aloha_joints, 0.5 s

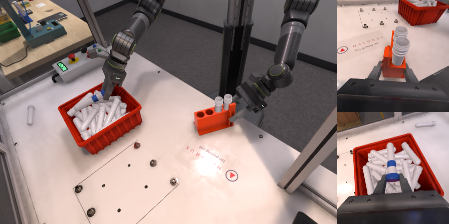R joints 18 39 72 6 -70 58, 560 -615 996, 32 -54 -78, -86 -50 0, 34. L joints 40 -15 27 53 -44 -88, 600 -144 904, 26 -77 -58, -95 -31 0, 54. Torso joints 910. Camera 1092 -258 1477, -65 -15 -74, -7 99 -14
[0.703, -0.264, 0.478, 0.929, -0.771, -1.533, 0.49, 0.315, 0.686, 1.250, 0.096, -1.222, 1.006, 0.31, 0.910]

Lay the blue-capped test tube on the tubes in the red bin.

[0.701, -0.264, 0.483, 0.930, -0.773, -1.533, 0.40, 0.318, 0.667, 1.213, 0.077, -1.188, 1.009, 0.28, 0.910]
